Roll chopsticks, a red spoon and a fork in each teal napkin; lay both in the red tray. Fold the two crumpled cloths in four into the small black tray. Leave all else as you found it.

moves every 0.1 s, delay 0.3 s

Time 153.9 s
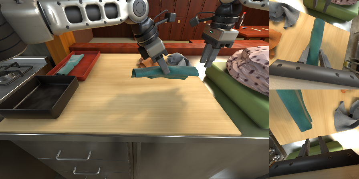C540 R569555349500600500505500600030e597508283 L528556341553585507512500401034e436513302 E500540

hold
hold
L496500501500499500500
L491499503500496500500
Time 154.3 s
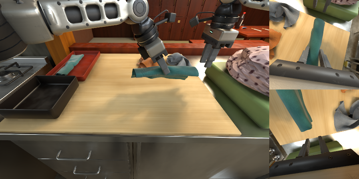C540 R569555349500600500505500600030e597508283 L528556341553585506512500401034e436513302 E500540

L483499506500493500500
L476499508500491500500e480494495
L469498510500488500500e476491493
L465497512500486500500e475490491
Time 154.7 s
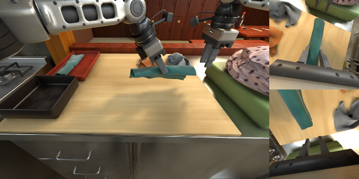C540 R569555349500600500505500600030e597508283 L525556342552585509518500402034e433513302 E500540

L463498514500485500500
L463499515500484501500
L464499515500483501500
L465499515500484500500
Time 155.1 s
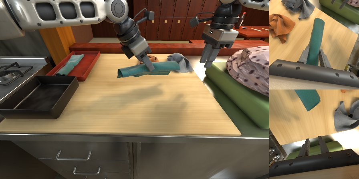C540 R569555349500600500505500600030e597508283 L510555348550585520537500407034e422509299 E500540

L469499515500485500500
L473500515500486500500e490494493
L476500516500486500496
L482500513500489500500
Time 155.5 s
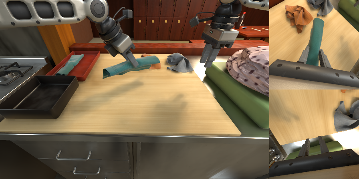C540 R569555349500600500505500600030e597508283 L496554354543585531558500419030e414508295 E500540

L491500507500495500496
hold
L501501500500500500496
hold
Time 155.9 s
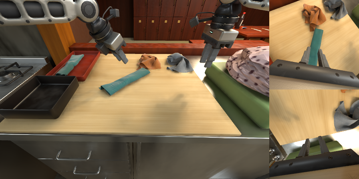C540 R569555349500600500505500600030e597508283 L488555360538585537570500428023e411507293 E500540

L501500499500500500496
hold
L500500500500500500496
L500500500
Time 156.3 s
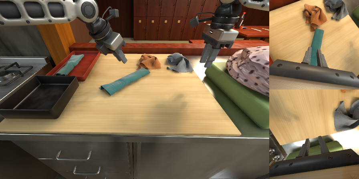C540 R569555349500600500505500600030e597508283 L488555360538585537570500428015e411507293 E500540

L500500500500500500497
hold
L500500500500500500497
L500502500500500500540
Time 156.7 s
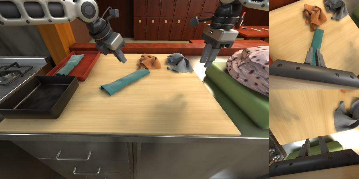C540 R569555349500600500505500600030e597508283 L488555359538585537570500428006e411507293 E500540

L501507499499500501540
L502515498498500502540
L503522498497501503535
L503527498497501503500
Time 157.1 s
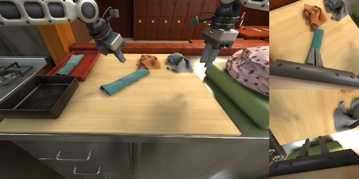C540 R569555349500600500505500600030e597508283 L489556359538585537570500428033e412507294 E500540

L503528498497500503500
L503525498498500503500e507505505
L502521499498500502500e506504504
L502517500499500501500
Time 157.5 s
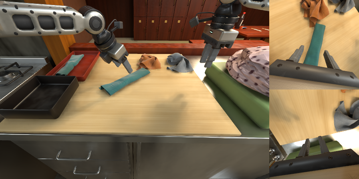C540 R569555349500600500505500600030e597508283 L490567358534588533569500428068e414511296 E500540

L502515500
L501514500499500501500
L501512501
L501510502
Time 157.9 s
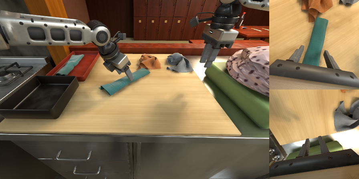C540 R569555349500600500505500600030e597508283 L491575358533589531569500428068e416513298 E500540

L500507501
L500504501
hold
hold
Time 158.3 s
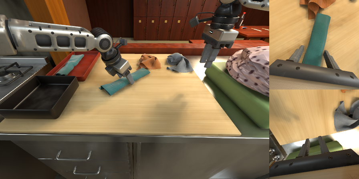C540 R569555349500600500505500600030e597508283 L491579359532590530569500428068e417515299 E500540

L500500500500501500493
hold
L500500500500500500493
hold
L500500500500500500493
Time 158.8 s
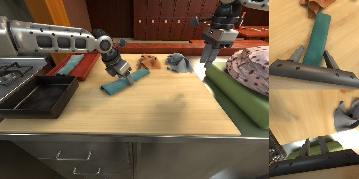C540 R569555349500600500505500600030e597508283 L491579359532590530569500427061e417515299 E500540

hold
L500500500500500500493
hold
L500500500500500500493
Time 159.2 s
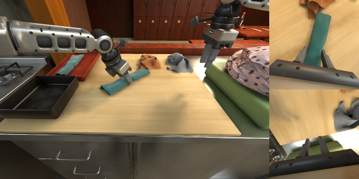C540 R569555349500600500505500600030e597508283 L491579359532590530569500427047e417515299 E500540

hold
L500500500500500500493
hold
L500500500500500500493
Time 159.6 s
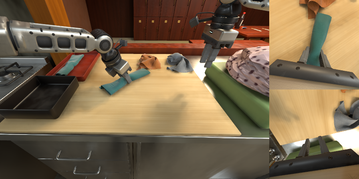C540 R569555349500600500505500600030e597508283 L491579359532590530569500427033e417515299 E500540

hold
L500502500500500500493
hold
hold
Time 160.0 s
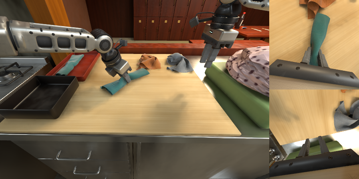C540 R569555349500600500505500600030e597508283 L491579359532590530569500427022e417515299 E500540

hold
L500500500500500500493
L499498500500500500504
L499494499
L498489498
L497483498500499500500
